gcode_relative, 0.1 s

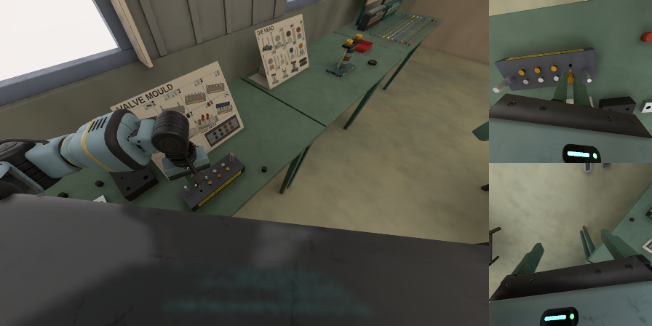R 344 -392 401, 0 0 -100, 0 100 0, 110. L 359 189 115, -1 0 -100, -50 87 0, 12. Base. Head 6 55. Camera 129 7 574, 56 6 -82, 11 -99 0

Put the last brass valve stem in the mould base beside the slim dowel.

T2 G91 G1 X0.0 Y-0.1 Z-6.7 A0.0 B0.0 C0.0 S0.0
